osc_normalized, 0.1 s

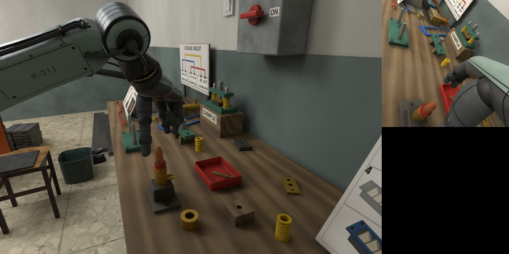R 506 256 182, 1 0 -100, 39 92 0, 109, tips 19 -8 149, 31 120 150, 8 120 150, -13 49 79. Camera 562 -252 396, 4 93 -35, 100 -5 -3

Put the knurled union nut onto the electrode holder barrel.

[0.043, -0.066, -0.077, -0.001, -0.001, 0.011, -0.58, 0.001, 0.021, -0.001, 0.000, -0.021, -0.001, -0.001, -0.018, 0.001, 0.000, 0.000, 0.000]
